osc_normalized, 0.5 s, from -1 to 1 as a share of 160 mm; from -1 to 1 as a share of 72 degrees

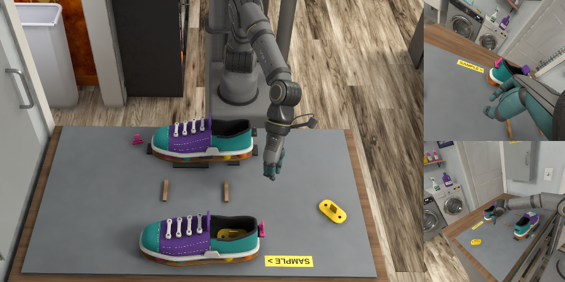R 569 68 975, 8 14 -99, 86 -51 -1, 6, tips 13 25 104, 13 51 105, 5 36 61. Base. Camera 1362 -111 1997, -67 1 -75, 1 100 1

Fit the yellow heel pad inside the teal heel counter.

[0.213, 0.712, -0.238, 0.046, -0.043, -0.201, 0.81, 0.000, 0.011, 0.002, 0.000, 0.000, 0.002, 0.000, -0.005, 0.001, 0.000, 0.000, 0.000]
